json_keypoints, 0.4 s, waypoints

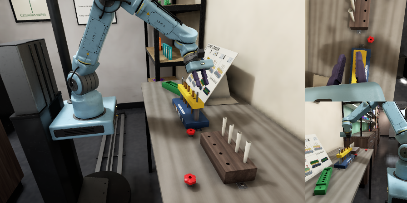R 552 -235 193, 14 -56 -82, -97 -25 0, 25. Base. Camera 295 -897 428, 10 91 -40, 99 -12 -4
{"arm": {"points": [534.5, -167.7, 291.3, 573.4, -229.0, 193.1, 529.7, -240.1, 193.1]}, "base": [0.0, 0.0, 0.000]}

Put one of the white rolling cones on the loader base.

{"arm": {"points": [552.0, -266.8, 279.2, 591.5, -327.1, 180.6, 546.9, -338.7, 180.6]}}
